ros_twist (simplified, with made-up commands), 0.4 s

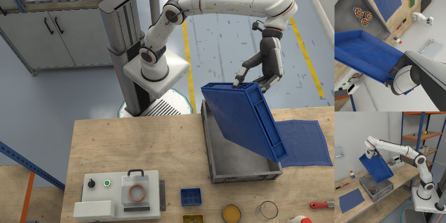R 626 -110 474, -22 -91 -35, 82 2 -58, 0, tips 22 52 175, 24 70 178, 6 71 176, -18 71 174, -39 75 154. Camera 811 -653 1246, -35 35 -87, 74 67 -3

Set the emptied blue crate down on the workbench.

twist: {linear: {x: -0.107, y: 0.052, z: 0.124}, angular: {x: 0.07, y: -0.03, z: -0.02}}
gripper: {position: 0.000}
thumb: {thumb_x: 0.000, thumb_y: 0.000, thumb_z: 0.000}
index: {index_x: 0.000, index_y: 0.000, index_z: 0.000}
middle: {middle_x: 0.000, middle_y: 0.000, middle_z: 0.000}
ring: {ring_x: 0.000, ring_y: 0.000, ring_z: 0.000}
little: {little_x: 0.000, little_y: 0.000, little_z: 0.000}
